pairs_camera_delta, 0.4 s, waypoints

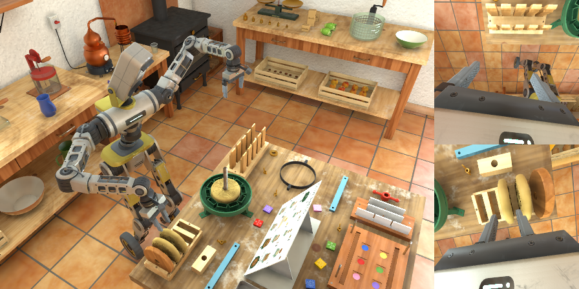R -221 329 1417, 33 81 49, -51 59 -63, 40. L 83 -278 1757, 3 75 67, -68 50 -53, 110. Base. Camera 1358, -3 -75 -67

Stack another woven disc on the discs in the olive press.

R: position x=+14 y=+39 z=+26 rotation rx=-0.4 ry=-0.2 rz=+0.1 | L: position x=+0 y=+0 z=+0 | base forward=+0 left=+0 turn_left=+0.0
